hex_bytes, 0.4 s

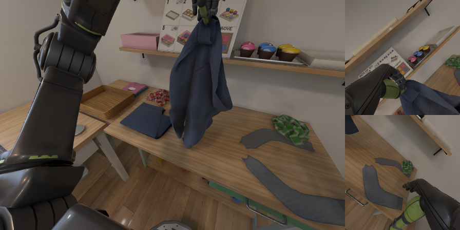R 526 322 38, 0 100 0, 34 0 94, 96, tips 15 -12 123, 21 106 124, 4 106 125, -13 107 122, -28 104 102. L 92 3 400, 27 91 33, -58 42 -69, 0, tips 15 -47 123, 21 -64 125, 4 -62 125, -13 -57 122, -28 -59 110. Base. Head 20 40. Camera 1408, 0 64 76, 100 0 0

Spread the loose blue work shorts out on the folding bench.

7FC8008028008008000008008008008008008008008008008008008008008008007F98047F7800800800FFF800800800800800800800800800800800800800800800800800800800800
